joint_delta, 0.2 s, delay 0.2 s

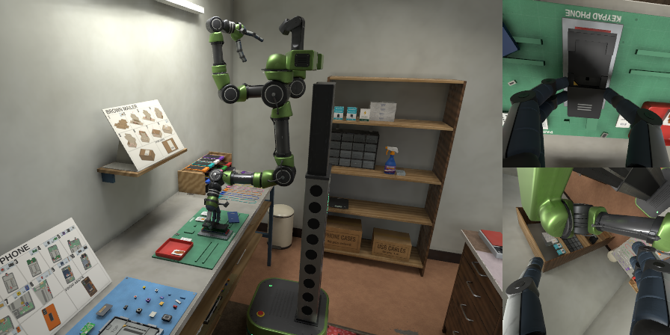R joints -34 80 95 7 100 -3, 306 -111 1761, -57 -42 -71, 50 51 -70, 126, tips 0 -75 146, 12 74 147, -12 74 147. L joints 3 -14 101 -40 -86 -90, 378 300 915, 0 0 -100, 0 100 0, 47, tips 0 32 144, 12 -32 146, -12 -32 146. Torso joints 823. Base. Camera -202 1627 1694, 26 -91 -31, -96 -28 2

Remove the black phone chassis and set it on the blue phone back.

R500500501500499500500 L412458548505535450485t500462483i500532489m500532489 B500500500
